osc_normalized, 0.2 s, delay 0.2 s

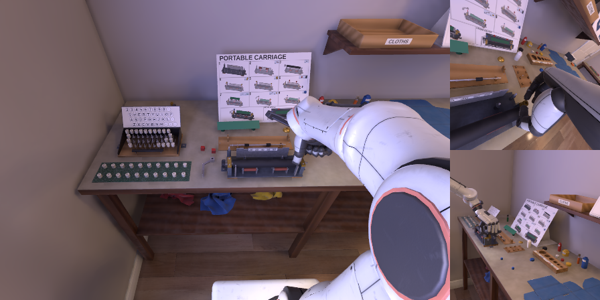R 540 -134 65, 0 0 -100, 70 -71 0, 7, tips 24 46 154, 25 87 157, 9 62 105, -14 57 94, -30 55 85. Base. Camera 22 154 628, 71 -2 -71, -2 -100 0

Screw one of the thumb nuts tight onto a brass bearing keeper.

[0.000, 0.000, 0.000, 0.000, 0.000, 0.000, 0.97, 0.006, -0.005, 0.000, 0.006, -0.019, 0.000, 0.000, 0.000, 0.000, 0.000, 0.000, 0.000, 0.000, 0.000, 0.000, 0.000, 0.000, 0.000]
